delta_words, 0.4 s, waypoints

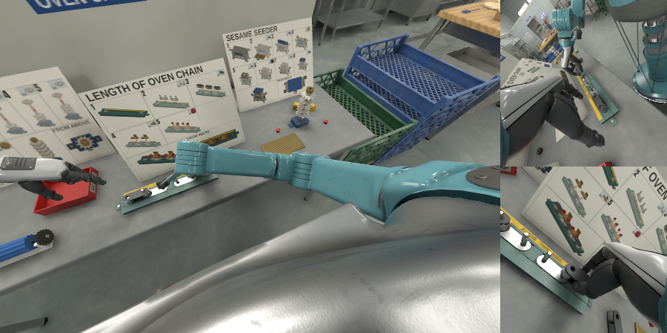R -181 489 293, 0 100 0, -41 0 91, 6, tips 16 32 124, 16 60 125, 7 45 62. L -442 398 179, 0 100 0, -90 0 -43, 59, tips 15 4 124, 15 -97 125, 6 -44 74. Base. Camera 540, 0 85 53, 100 0 0

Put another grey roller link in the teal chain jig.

R down 19 close 6t501514496i503487496m500500500 L right 0 open 1t500500500i500501500m500500500 B500500500
